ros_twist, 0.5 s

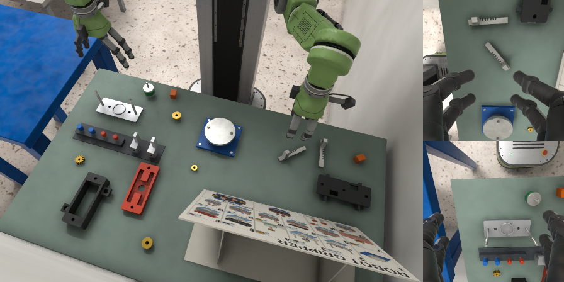R 377 -266 962, -1 0 -100, 0 100 0, 126, tips 18 -74 147, 18 74 147, -18 74 147, -18 -74 147. L 442 325 949, 0 0 -100, 100 0 0, 50, tips 18 33 147, 18 -33 147, -18 -33 147, -18 33 147. Base. Camera 899 232 1603, -46 -15 -88, -30 95 -1

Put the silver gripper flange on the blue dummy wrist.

right_twist: {linear: {x: -0.004, y: 0.002, z: 0.002}, angular: {x: 0.00, y: 0.00, z: 0.00}}
right_gripper: {position: 0.126}
right_thumb: {thumb_x: 0.000, thumb_y: 0.000, thumb_z: 0.000}
right_index: {index_x: 0.000, index_y: 0.000, index_z: 0.000}
right_middle: {middle_x: 0.000, middle_y: 0.000, middle_z: 0.000}
right_ring: {ring_x: 0.000, ring_y: 0.000, ring_z: 0.000}
left_twist: {linear: {x: -0.004, y: 0.002, z: 0.001}, angular: {x: 0.00, y: 0.00, z: 0.00}}
left_gripper: {position: 0.050}
left_thumb: {thumb_x: 0.000, thumb_y: 0.000, thumb_z: 0.000}
left_index: {index_x: 0.000, index_y: 0.000, index_z: 0.000}
left_middle: {middle_x: 0.000, middle_y: 0.000, middle_z: 0.000}
left_ring: {ring_x: 0.000, ring_y: 0.000, ring_z: 0.000}
cmd_vel: {linear: {x: 0.026, y: -0.009}, angular: {z: 0.005}}
